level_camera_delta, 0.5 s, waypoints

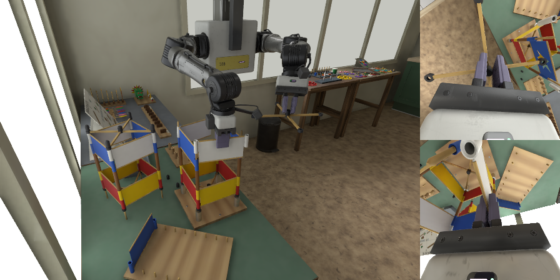R 34 355 623, -1 100 1, 22 1 -98, 2. L 253 285 715, -11 88 -46, -97 -1 23, 14. Camera 676, 0 48 87, 100 1 0

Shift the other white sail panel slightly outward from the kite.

R500525500499501502524 L500500500500500500486
